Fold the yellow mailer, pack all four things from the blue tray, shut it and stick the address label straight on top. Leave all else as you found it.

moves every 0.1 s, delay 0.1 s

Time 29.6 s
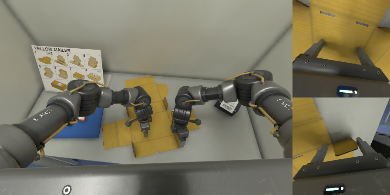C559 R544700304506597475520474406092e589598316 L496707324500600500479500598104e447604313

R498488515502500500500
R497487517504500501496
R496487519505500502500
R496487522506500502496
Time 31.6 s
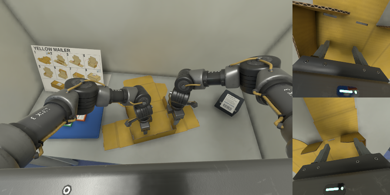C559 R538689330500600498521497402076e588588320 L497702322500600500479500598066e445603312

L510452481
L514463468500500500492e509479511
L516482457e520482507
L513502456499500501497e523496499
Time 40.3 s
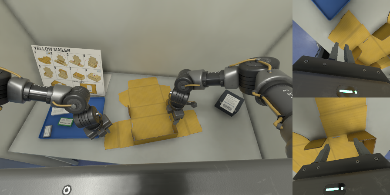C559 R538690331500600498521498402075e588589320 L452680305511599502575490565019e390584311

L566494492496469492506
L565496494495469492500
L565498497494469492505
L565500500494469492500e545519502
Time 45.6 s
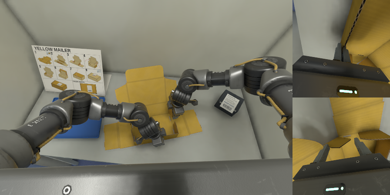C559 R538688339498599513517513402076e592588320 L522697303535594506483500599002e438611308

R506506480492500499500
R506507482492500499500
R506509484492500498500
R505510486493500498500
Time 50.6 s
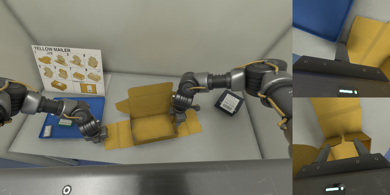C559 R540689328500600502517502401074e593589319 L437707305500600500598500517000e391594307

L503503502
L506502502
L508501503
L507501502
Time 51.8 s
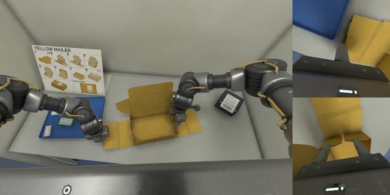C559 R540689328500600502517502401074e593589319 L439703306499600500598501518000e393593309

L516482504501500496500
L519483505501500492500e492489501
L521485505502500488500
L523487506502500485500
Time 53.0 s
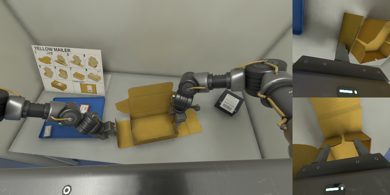C559 R540689328500600502517502401074e593589319 L458697309539592507591461516000e381593301

L503509502502500501500e505505501
L504492502502500502510
L509480504502500502508
L512478504503500502514
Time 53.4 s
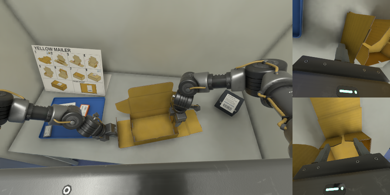C559 R540689328500600502517502401074e593589319 L458699309537592510591462515000e383596300

L516478505504500501500
L518480506504500501511
L521483506504500501500
L524486507505500501504
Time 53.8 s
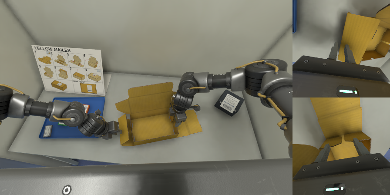C559 R540689328500600502517502401074e593589319 L464690310535592514592463513022e384593303

L526489507505500501500
L528492507505500501500e524502514
L530495508504500502500
L531497508504500503511
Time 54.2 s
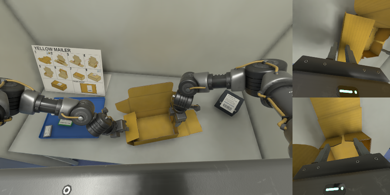C559 R540689328500600502517502401074e593589319 L474686312535591521592463510026e391594308

L526500507503500503500
L520501505502499503516
L514503504501499503500
L512503504500499503500
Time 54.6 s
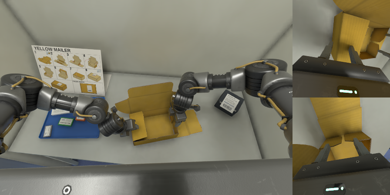C559 R540689328499600502517502401074e593589319 L482685314531592525593466509051e402595312

L507503503
hold
hold
hold
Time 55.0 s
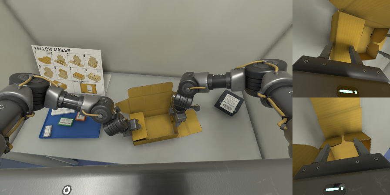C559 R540689328499600502517502401074e593589319 L485686314529592526594468510053e407596314

hold
L501508503499499507503
L501514506499498514500
L501517509500496518500
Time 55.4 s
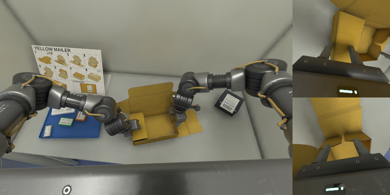C559 R540689328500600502517502401074e593589319 L485688314524594525596473511053e410596314

L499516510501495518492
L496517509501495518500
L494517508502495518489
L494516508502496517500
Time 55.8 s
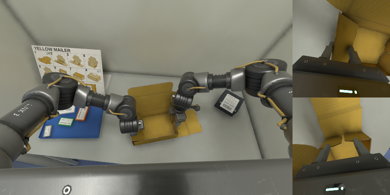C559 R540689328499600502517502401074e593589319 L484694317499596527599496516045e429599316

L494515507502496515493
L493515507503496512500
L494514507504497509492
L493511507504498506500
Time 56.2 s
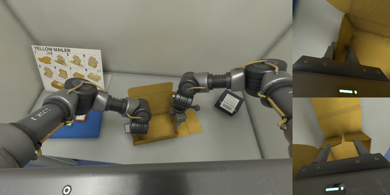C559 R539689328499600502517502401074e592589319 L482699319482594530597512522039e444603313

L496509508504499503490
L496507509504500501490
L496507509504500500490
L496507509503500500500
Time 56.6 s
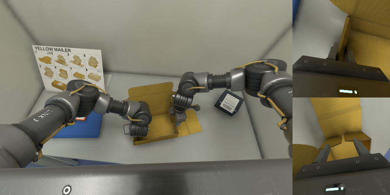C559 R540689329500600502517502401074e593589320 L480700321480591535597513522022e445604313

L497507508502499500500e499499501
L497506508502499501500
hold
hold
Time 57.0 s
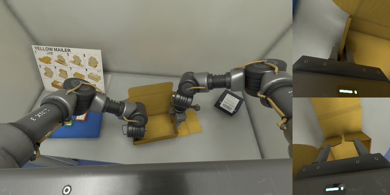C559 R540689328500600502517502401074e592589320 L479700321484591537597509521018e442603314

hold
hold
hold
hold
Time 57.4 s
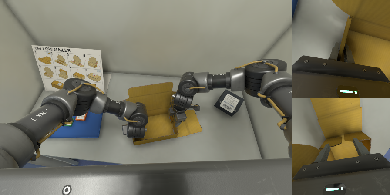C559 R540689328500600502517502401074e593589320 L479701321483591538597510521018e442604313

L500506506500500499491
L501507506501501496500
L502508505501502495491
L503509504501503495500
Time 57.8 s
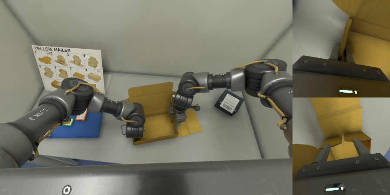C559 R540689328500600502516502401074e593589319 L479702322487591539598505520013e440603314

L503511504
R503517495498499500500 L502515503500499501500
L502517503
L502517503
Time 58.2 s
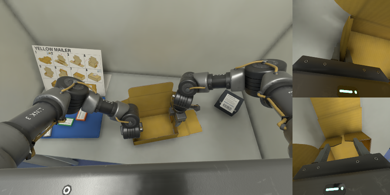C559 R540689329500600502517502401074e593589320 L480703322493591540599501517010e436603315

R501502503500500500500 L501500504501500500500
L501498504502501500503
hold
hold
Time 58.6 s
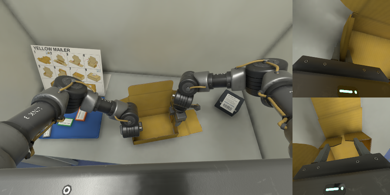C559 R539688327499600502517502401076e592588318 L479703321493592537599500517010e434602313

hold
hold
R501510495498500499500 L500504499502499501500
R502516491 L500508498503499502500
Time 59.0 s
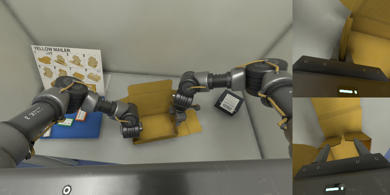C559 R540688328499600502517502401076e593589319 L479703322493592539599501517013e435602314

R503517490 L500511498503499502503
R503517491 L500514498
hold
L500512499504500501494
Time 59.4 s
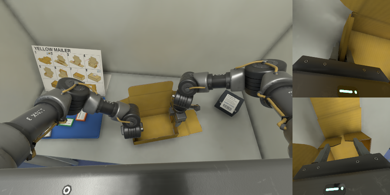C559 R540689328500600501517501401074e593589319 L480704322492592538598502518016e437603313

hold
hold
hold
hold
R503517491
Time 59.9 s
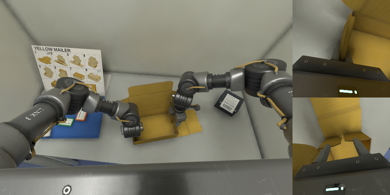C559 R540689328500600501517501401074e592589319 L480704322492593537598501518011e436603314

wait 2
R503506490 L500503502506500502497
R503495488 L500496504
R502485491499500500500 L500494506507500502500
R501477496500499500496 L497496506
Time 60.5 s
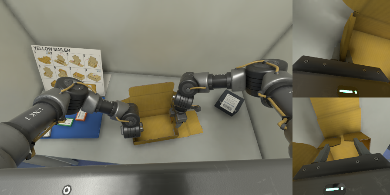C559 R540687325500600500517500401076e593589318 L480703321493592537599501517010e435603313

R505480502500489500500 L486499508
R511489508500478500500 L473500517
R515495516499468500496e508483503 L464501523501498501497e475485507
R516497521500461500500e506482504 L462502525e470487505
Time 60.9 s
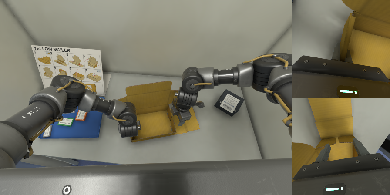C559 R542680325500600500531500405072e596584320 L475702325492591542598501517009e431601315

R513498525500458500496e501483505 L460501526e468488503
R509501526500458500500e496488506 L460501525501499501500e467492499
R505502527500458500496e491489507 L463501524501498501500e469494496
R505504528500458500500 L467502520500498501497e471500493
